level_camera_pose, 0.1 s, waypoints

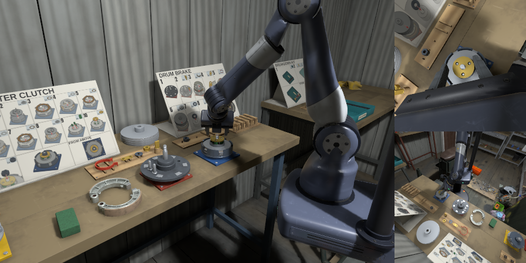R 79 418 991, 6 76 65, 100 0 -9, 57. Base. Camera 517, 0 39 92, 100 -1 0
R520605498506576565600500491057 B500500500

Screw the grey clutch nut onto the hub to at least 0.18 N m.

R515598501510583555597504477040 B500499500
